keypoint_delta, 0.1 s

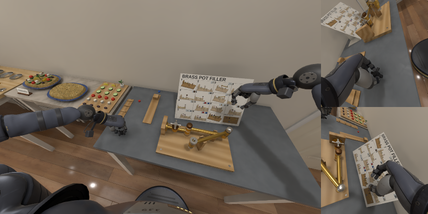R 375 367 356, 0 100 0, -59 0 81, 22, tips 15 29 124, 23 66 126, 7 65 125, -10 40 66, -22 39 60. L -230 567 321, 0 100 0, -97 0 -25, 7, tips 16 -31 124, 15 -62 125, 6 -44 64, -9 -40 57, -21 -41 52. Base. Camera 610, 0 73 68, 100 0 0

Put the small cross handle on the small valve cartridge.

R500500500t500500500i500500500m500500500r500500500l500500500 L536472496508501501493501500t501490497i502510497m500499498r499499499l500500499 B500500500
